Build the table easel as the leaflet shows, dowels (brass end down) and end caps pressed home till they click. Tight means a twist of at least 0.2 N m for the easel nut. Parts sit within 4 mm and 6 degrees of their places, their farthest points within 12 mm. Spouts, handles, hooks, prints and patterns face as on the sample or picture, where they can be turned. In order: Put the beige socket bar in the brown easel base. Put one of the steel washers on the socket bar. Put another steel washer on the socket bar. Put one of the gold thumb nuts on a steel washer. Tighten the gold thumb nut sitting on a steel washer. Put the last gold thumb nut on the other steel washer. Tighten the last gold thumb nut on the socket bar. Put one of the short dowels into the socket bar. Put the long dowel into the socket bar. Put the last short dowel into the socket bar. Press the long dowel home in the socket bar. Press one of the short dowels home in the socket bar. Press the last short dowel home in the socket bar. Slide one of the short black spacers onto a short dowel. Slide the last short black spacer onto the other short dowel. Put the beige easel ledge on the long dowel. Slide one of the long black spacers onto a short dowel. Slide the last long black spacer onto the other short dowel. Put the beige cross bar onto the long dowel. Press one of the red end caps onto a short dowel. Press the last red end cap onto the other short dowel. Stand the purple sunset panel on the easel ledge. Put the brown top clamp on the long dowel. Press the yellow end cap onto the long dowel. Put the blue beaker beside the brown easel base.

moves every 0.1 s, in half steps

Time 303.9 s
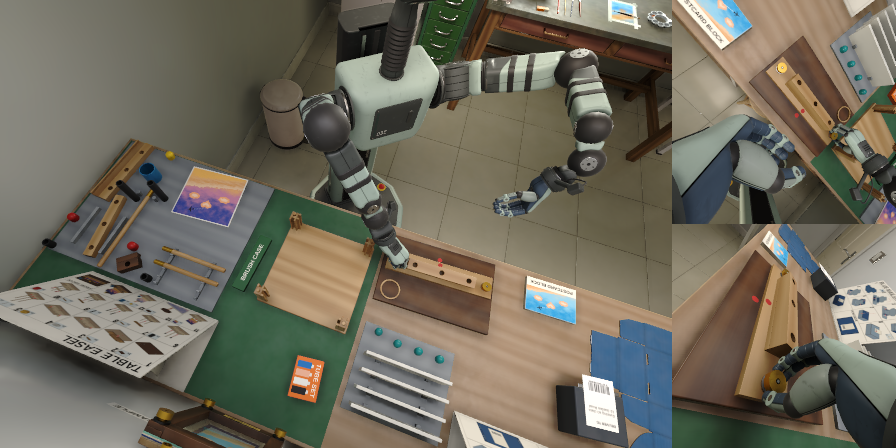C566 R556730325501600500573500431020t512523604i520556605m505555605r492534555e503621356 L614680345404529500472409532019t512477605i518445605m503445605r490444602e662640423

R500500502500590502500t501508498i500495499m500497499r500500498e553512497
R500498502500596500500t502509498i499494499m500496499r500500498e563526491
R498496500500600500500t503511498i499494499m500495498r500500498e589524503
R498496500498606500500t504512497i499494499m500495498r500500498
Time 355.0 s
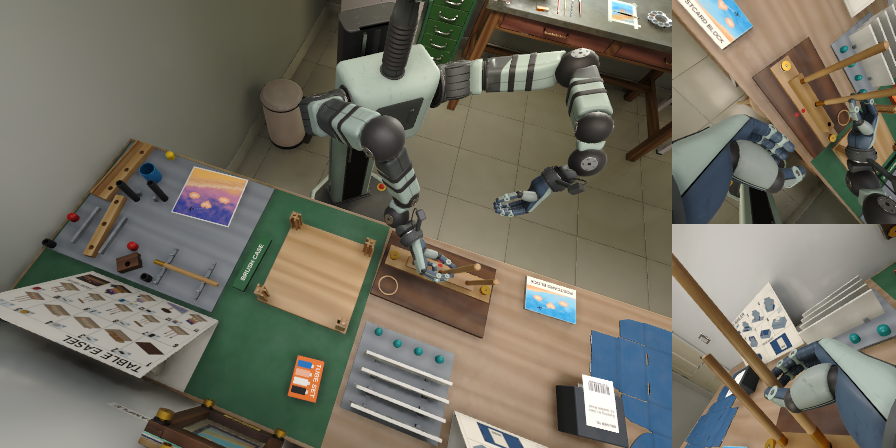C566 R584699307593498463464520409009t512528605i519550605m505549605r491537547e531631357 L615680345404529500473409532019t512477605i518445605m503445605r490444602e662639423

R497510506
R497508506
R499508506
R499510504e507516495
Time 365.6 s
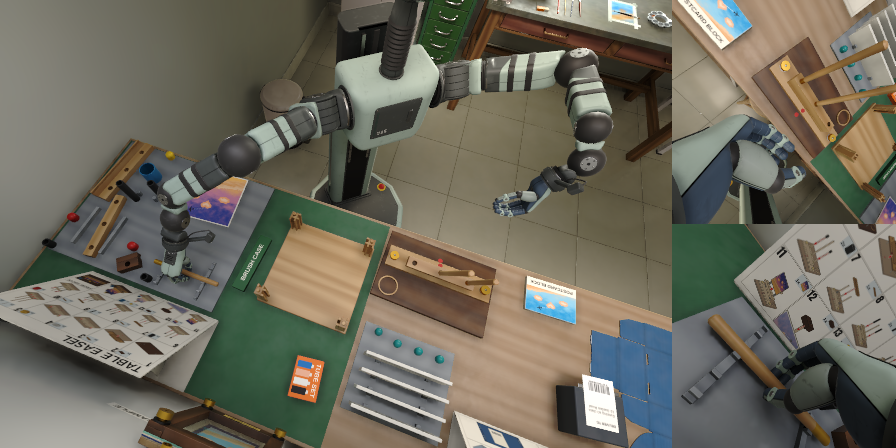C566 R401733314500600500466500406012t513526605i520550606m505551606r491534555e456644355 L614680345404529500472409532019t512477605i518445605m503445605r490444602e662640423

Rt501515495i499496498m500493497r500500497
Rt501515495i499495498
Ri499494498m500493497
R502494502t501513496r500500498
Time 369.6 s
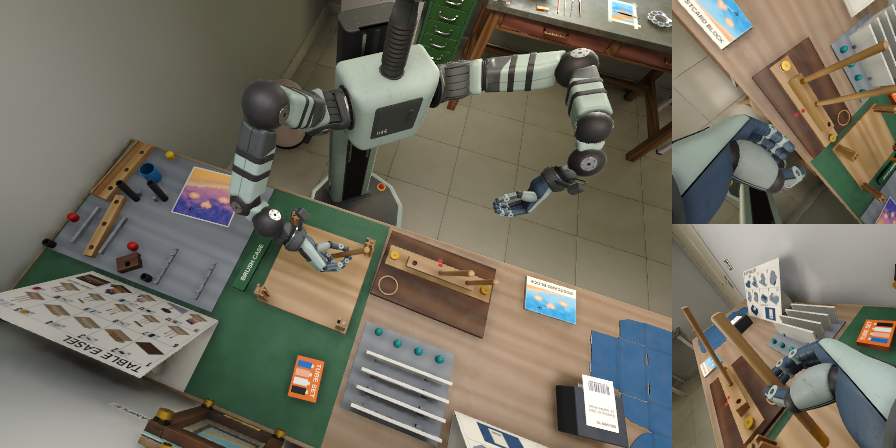C566 R519687314591531526518527405009t514528604i520550605m506550605r491536547e474617365 L614680345404529500472409532019t512477605i518445605m504445605r490444602e662639423

R604516500502492468500
R599522501503494470500
R597522501503494470500e491564450
R593520500503494470500e492570450
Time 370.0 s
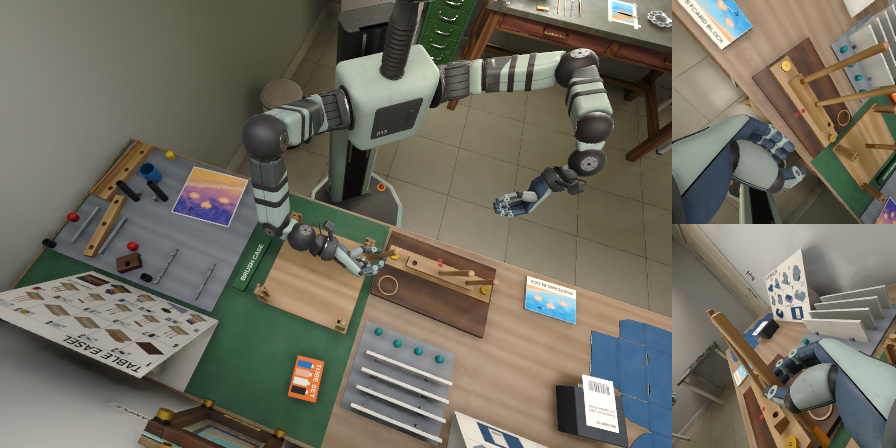C566 R540691314594509532529524407009t514528604i520550605m506550605r491536547e472628355 L615680345404529500472409532019t512477605i518445605m503445605r490444602e662640423

R587518501501494472500
R583518502503494474500
R579518502502496476500
R569514502501496480500e527566464
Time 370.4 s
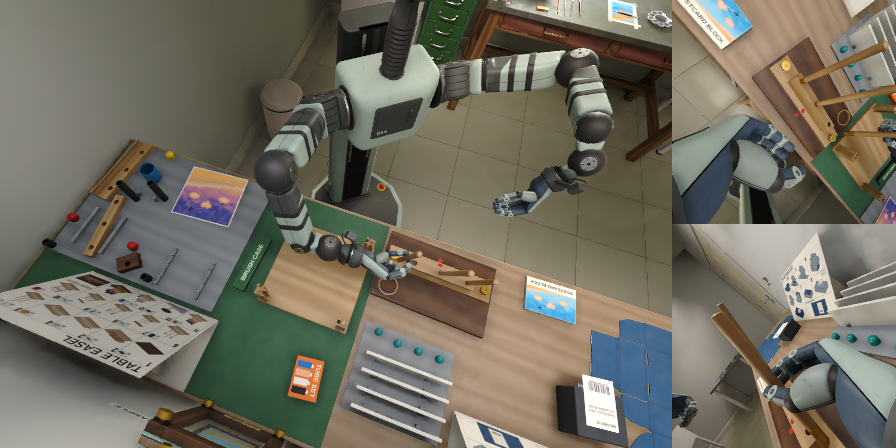C566 R558695314593490536537519409009t514528604i520550605m506550605r491536547e477643345 L614680345404529500472409532019t512477605i518445605m503445605r490444602e662640423

R557512502501496482500e517558474
R538508501502498488500e513544482
R524504502501498492500
R511500504
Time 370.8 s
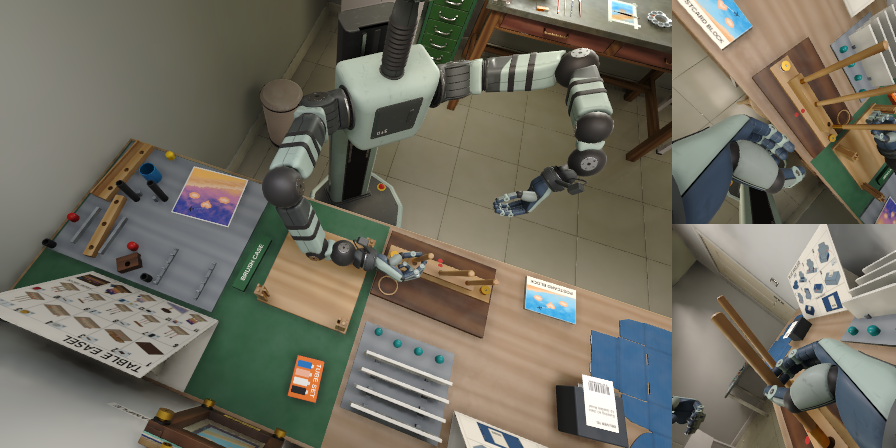C566 R565696314591482538540517410009t514528604i520550605m506550605r491536547e480652341 L614680345404529500472409532019t512477605i518445605m503445605r490444602e662639423

hold
R500498502
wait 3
R498500502
R496500501
hold
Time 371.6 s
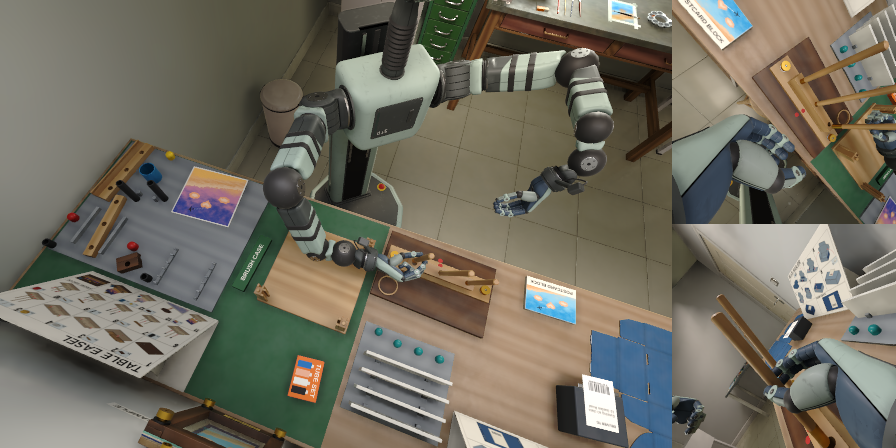C566 R565696313591482538540517410009t514528604i520550605m506550605r491536547e480653341 L615680345404529500472409532019t512477605i518445605m504445605r490444602e662639423

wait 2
R500498502
R500500502
R502502502498502500500
R502506502t501512496m499492496r500501500
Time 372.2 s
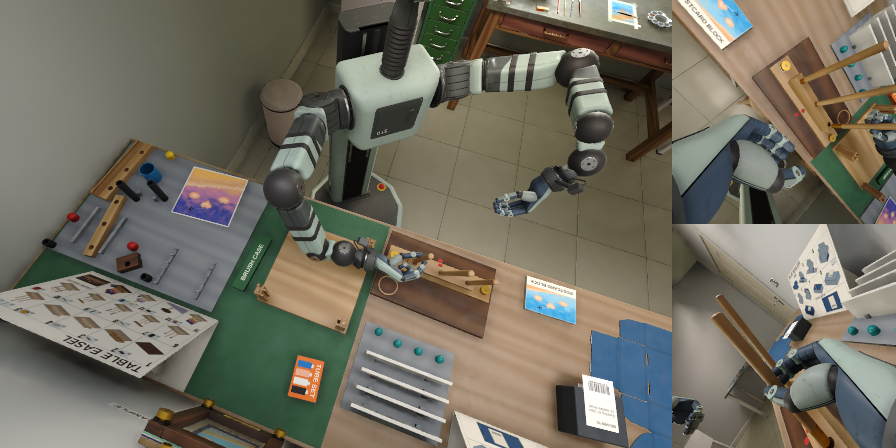C566 R565697313591483537540517410009t514528604i520550605m506550605r491536547e480653341 L614680345404529500472409532019t512477605i518445605m503445605r490444602e662639423

R504508501498500500500
R502510500498500500500
R501510504
R501508504
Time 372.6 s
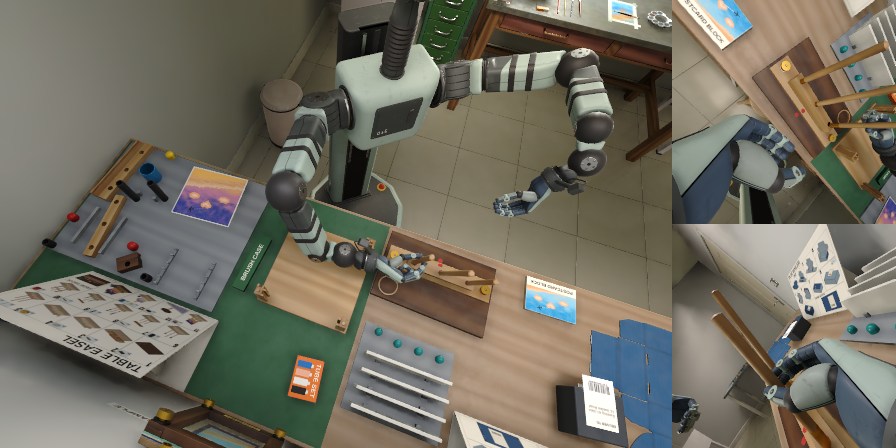C566 R566699313591483537540516410009t514528604i520550605m506549605r491536547e481655340 L615680345404529500472409532019t512477605i518445605m503445605r490444602e662639423

R501508504
R499510504
R499512506
R500498502
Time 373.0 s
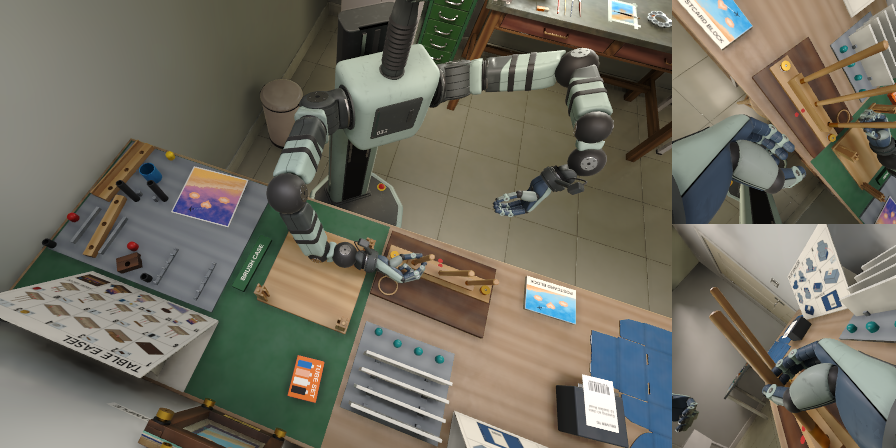C566 R566700314591482537540515409009t516528605i520550605m506549605r491536547e481657340 L614680345404529500472409532019t512477605i518445605m504445605r490444602e662639423

hold
Rt497512496m499493497
R498498502
hold
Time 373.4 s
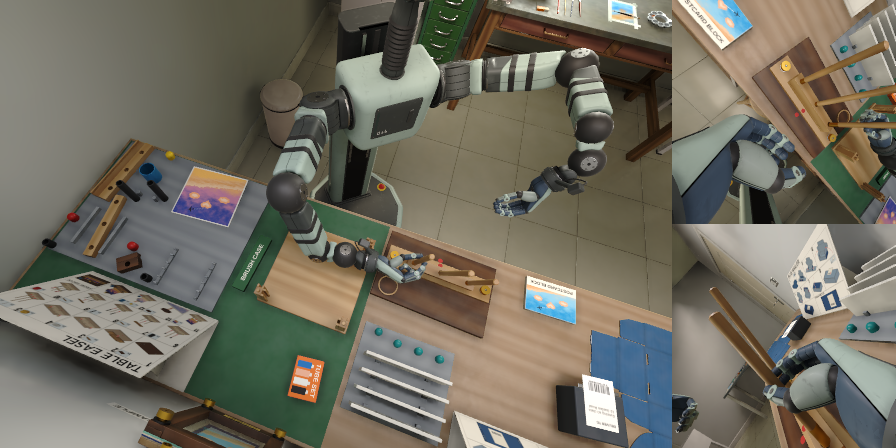C566 R566700314591483537540516410009t514528604i520550605m505549605r491536547e481656340 L615680345404529500473409532019t512477605i518445605m503445605r490444602e662639423

hold
R498496502
R498494502
R498490502
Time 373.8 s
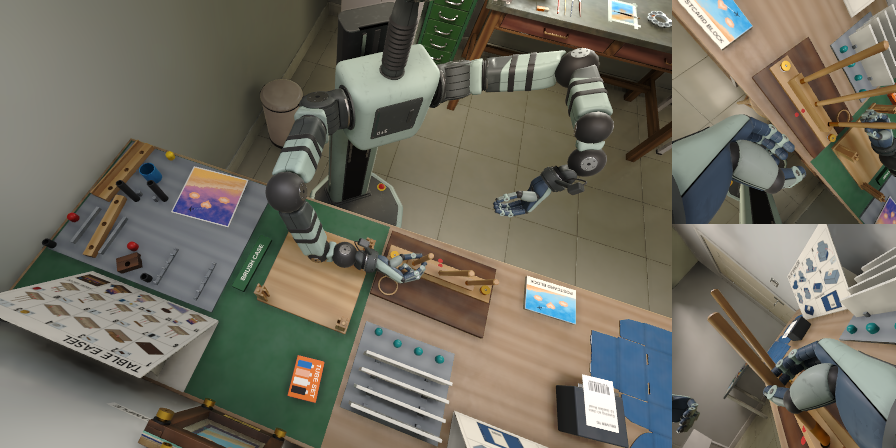C566 R566699313591483537540516410009t514528604i520550605m505549605r491536547e481656340 L614680345404529500472409532019t512477605i518445605m503445605r490444602e662639423

R498488500
R498490500
R500494500
R500496502
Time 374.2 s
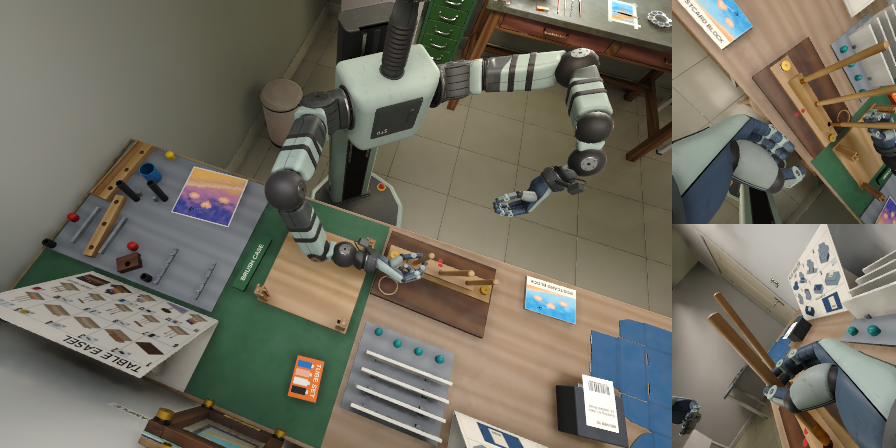C566 R566698313591483537540516410009t514528604i520550605m505549605r491536547e480654340 L614680345404529500472409532019t512477605i518445605m503445605r490444602e662639423

hold
hold
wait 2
R500502502
R500504502
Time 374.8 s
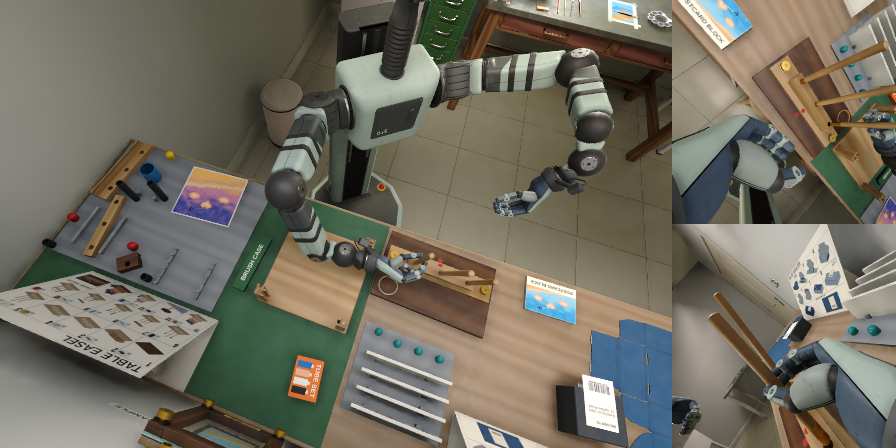C566 R566698313591483537540516410009t514528604i520550605m505549605r491536547e481655340 L614680345404529500472409532019t512477605i518445605m503445605r490444602e662639423

R500506502502500498500
R499506504504500499500
R499508504t497512496m500494498
R499508504
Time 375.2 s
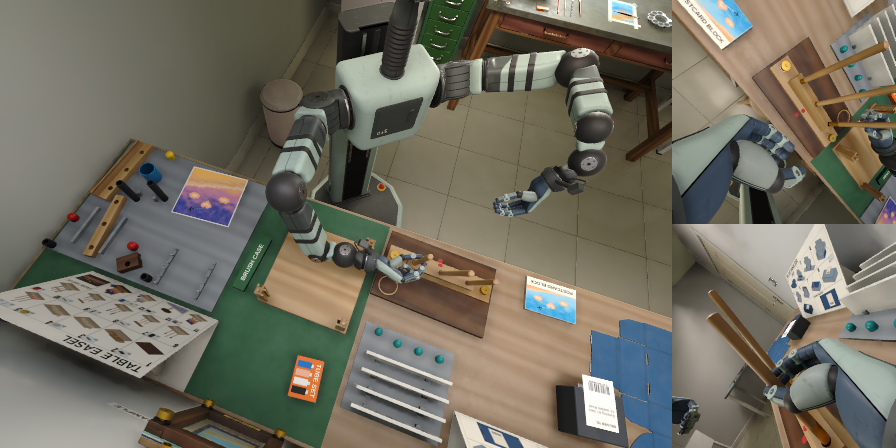C566 R566700313591482537540518410009t513528604i520550605m505550606r491536547e481656340 L614680345404529500472409532019t512477605i518445605m503445605r490444602e662639423

R501508504
R501508504
R500498502m499492497
hold
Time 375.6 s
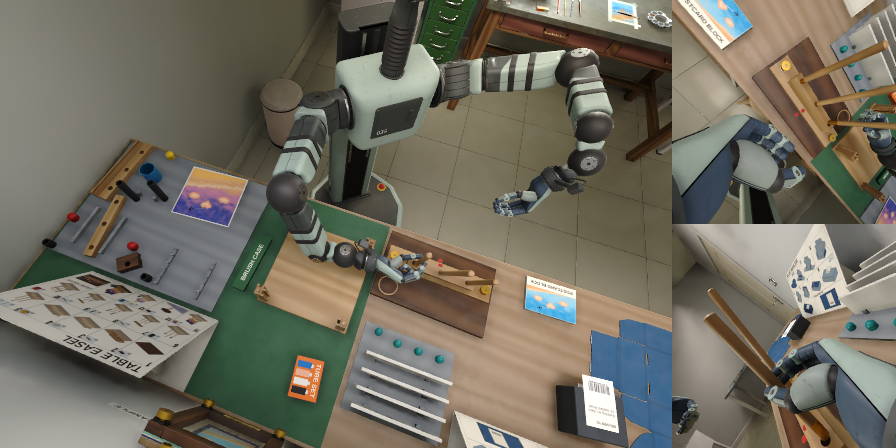C566 R566700313591481537540517410009t512528604i520550605m505550606r491536547e481657340 L614680345404529500472409532019t512477605i518445605m503445605r490444602e662639423

hold
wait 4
R498498502t500512496
R498496502
R498492500
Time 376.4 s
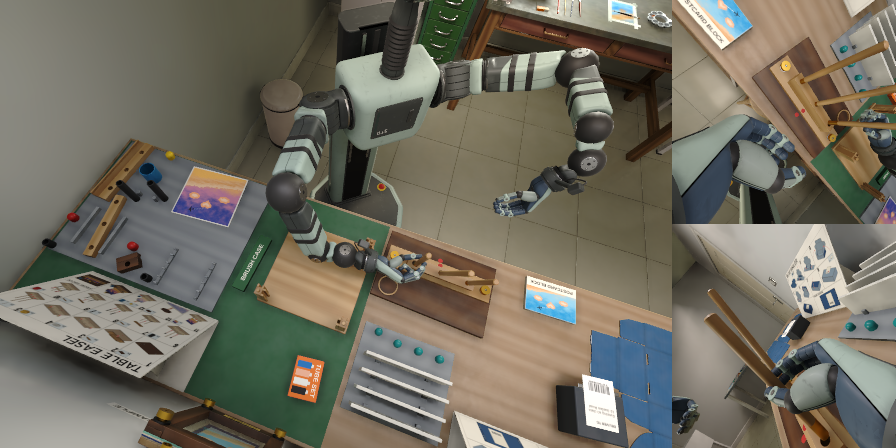C566 R566700313591482537540518410009t512528604i520550605m505550606r491536547e481656340 L614680345404529500472409532019t512477605i518445605m503445605r490444602e662639423

R498490500
R498492500
R500494502
hold
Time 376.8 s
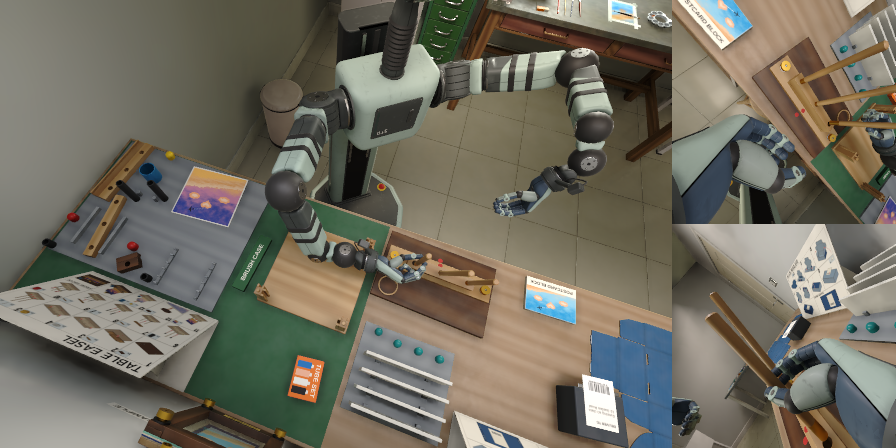C566 R566698313591482537540518410009t512528604i520550605m505550606r491536547e481655340 L614680345404529500472409532019t512477605i518445605m503445605r490444602e662639423

hold
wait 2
R500500502502498500500t501512497i499494498m500492496
R499502504
R499506504502498502500
